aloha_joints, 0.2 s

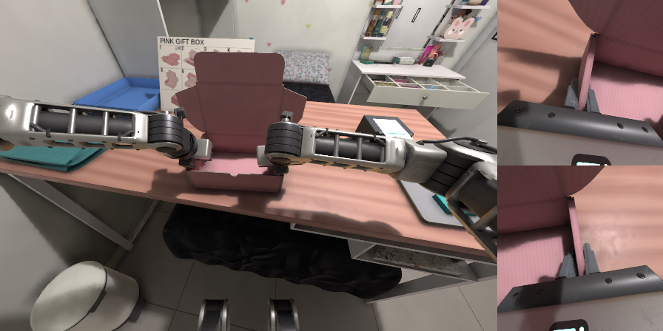R joints 72 28 -83 114 39 -98 80, 477 -92 32, 57 -14 -81, -5 -99 14, 15. L joints 98 43 -112 115 53 -63 81, 500 148 29, 56 -4 -83, -8 -100 0, 9. Torso joints 360. Base. Head 0 46. Camera 118 0 385, 70 0 -72, 0 -100 0
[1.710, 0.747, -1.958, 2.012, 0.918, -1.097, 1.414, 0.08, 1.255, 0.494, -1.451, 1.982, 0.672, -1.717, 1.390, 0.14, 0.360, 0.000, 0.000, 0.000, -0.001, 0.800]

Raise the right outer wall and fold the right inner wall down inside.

[1.703, 0.746, -1.964, 2.008, 0.914, -1.092, 1.413, 0.00, 1.254, 0.452, -1.500, 1.934, 0.647, -1.768, 1.392, 0.08, 0.359, 0.000, 0.000, 0.000, -0.001, 0.799]
